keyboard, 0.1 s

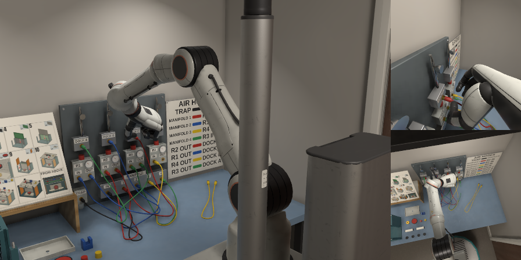R -226 421 1541, -30 84 46, 84 0 55, 17, tips 24 39 155, 24 94 157, 9 62 105, -15 57 94, -31 56 84. Base. Camera 689, 0 25 97, 100 1 0

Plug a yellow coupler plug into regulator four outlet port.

> d17 w6 x1
